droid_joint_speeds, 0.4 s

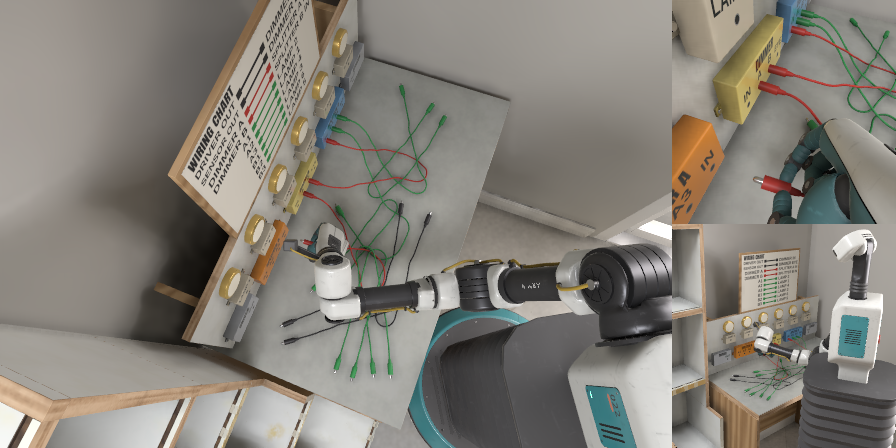R joints 18 10 81 -27 -92 127, 484 -426 843, 46 -12 -88, -52 -84 -16, 1, tips 17 35 106, 19 56 108, 7 45 63, -10 43 56, -22 42 51. Torso joints 384. Base. Camera 403 -122 1985, 1 -29 -96, -99 15 -6

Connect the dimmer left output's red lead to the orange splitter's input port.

[0.04, -0.01, -0.06, 0.00, 0.02, 0.04, 1.00, 0.000, -0.005, 0.002, -0.001, 0.004, 0.002, 0.000, 0.000, 0.000, 0.000, 0.000, 0.000, 0.000, 0.000, 0.000, 0.000, 0.000, 0.000, 0.000]
